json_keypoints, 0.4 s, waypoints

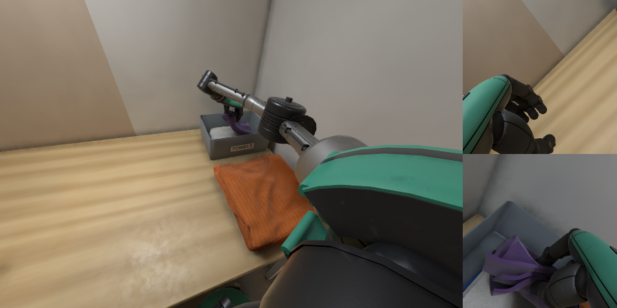R 589 -550 158, 1 -18 -98, -33 -93 17, 4, tips 11 36 124, 22 54 126, 10 57 127, -13 47 121, -27 49 109. L 568 241 181, 30 -24 -93, -70 60 -38, 30, tips 15 -24 124, 21 -70 125, 4 -69 125, -12 -70 122, -28 -71 109. Base. Head -43 36. Camera 118 -60 507, 52 -56 -65, -68 -73 8
{"right": {"points": [588.3, -528.8, 275.6, 593.2, -539.0, 155.5, 585.4, -561.3, 159.5], "thumb": [11.4, 36.1, 124.1], "index": [22.0, 53.6, 126.0], "middle": [10.2, 56.6, 126.9], "ring": [-12.6, 47.3, 121.1], "little": [-27.3, 48.8, 108.9]}, "left": {"points": [532.3, 269.1, 292.2, 550.1, 255.7, 171.7, 585.2, 225.4, 190.7], "thumb": [15.4, -24.3, 124.1], "index": [20.8, -69.6, 125.5], "middle": [4.0, -69.2, 124.9], "ring": [-12.4, -70.0, 121.9], "little": [-27.8, -71.4, 109.0]}, "base": [0.0, 0.0, 0.000], "head": [-0.751, 0.620]}

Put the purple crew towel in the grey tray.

{"right": {"points": [596.0, -516.5, 256.3, 600.1, -524.9, 136.3, 593.6, -543.6, 139.0], "thumb": [21.7, 79.6, 99.1], "index": [18.5, 28.5, 112.8], "middle": [5.2, 39.5, 117.9], "ring": [-11.6, 42.6, 118.4]}, "left": {"points": [532.3, 269.2, 292.1, 550.1, 255.7, 171.6, 585.2, 225.4, 190.6], "thumb": [15.3, -24.5, 124.1], "index": [20.8, -70.4, 125.4], "middle": [3.9, -69.2, 124.9], "ring": [-12.1, -69.4, 121.2], "little": [-28.4, -70.8, 109.8]}, "base": [0.0, -0.1, 0.001]}
